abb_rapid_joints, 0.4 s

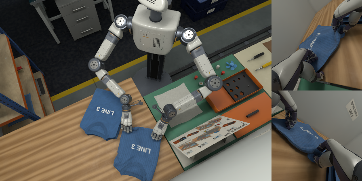R joints 60 23 -87 83 4 -44 75, 671 -3 819, 38 13 -91, 86 30 41, 2, tips 17 46 121, 20 63 126, 4 62 125, -13 59 122, -27 59 109. L joints 65 45 -85 91 42 -43 46, 641 182 821, 10 -4 -99, -95 29 -10, 49, tips 19 -19 124, 21 -83 125, 5 -83 125, -12 -83 122, -27 -86 110. Torso joints 684. Base. Camera 967 192 2201, -39 -16 -91, -29 95 -4
T_ROB_R: MoveAbsJ [60.3,23.2,-86.8,83.2,4.1,-43.7,75.2], vmax, fine, tool0;
T_ROB_R: g_MoveTo 2.1;
T_ROB_R: Set_thumb [17.0,45.5,120.7];
T_ROB_R: Set_index [20.5,62.9,125.6];
T_ROB_R: Set_middle [4.2,62.3,125.0];
T_ROB_R: Set_ring [-13.1,59.4,122.4];
T_ROB_R: Set_little [-27.4,58.7,108.9];
T_ROB_L: MoveAbsJ [64.7,44.7,-84.6,90.8,42.1,-43.0,46.0], vmax, fine, tool0;
T_ROB_L: g_MoveTo 49.4;
T_ROB_L: Set_thumb [19.1,-18.8,124.3];
T_ROB_L: Set_index [20.8,-83.0,125.2];
T_ROB_L: Set_middle [4.5,-83.3,125.0];
T_ROB_L: Set_ring [-12.3,-83.5,122.0];
T_ROB_L: Set_little [-27.2,-86.3,109.6];
Set_torso [684.0];
Set_base [0.0,0.0,0.0];

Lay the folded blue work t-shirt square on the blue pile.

T_ROB_R: MoveAbsJ [60.4,23.0,-86.8,82.4,4.4,-43.1,75.1], vmax, fine, tool0;
T_ROB_R: g_MoveTo 0.0;
T_ROB_R: Set_thumb [19.1,65.5,110.6];
T_ROB_R: Set_index [19.9,43.9,118.5];
T_ROB_R: Set_middle [4.4,55.0,121.7];
T_ROB_R: Set_ring [-12.5,57.7,121.9];
T_ROB_R: Set_little [-27.3,58.6,108.9];
T_ROB_L: MoveAbsJ [64.9,44.1,-84.7,90.1,42.5,-42.9,45.5], vmax, fine, tool0;
T_ROB_L: g_MoveTo 57.4;
T_ROB_L: Set_thumb [15.0,-10.6,124.5];
T_ROB_L: Set_index [20.8,-83.2,125.0];
T_ROB_L: Set_middle [4.7,-83.7,125.1];
T_ROB_L: Set_ring [-12.3,-83.7,122.0];
T_ROB_L: Set_little [-27.1,-86.3,109.6];
Set_base [-0.1,0.1,0.0];
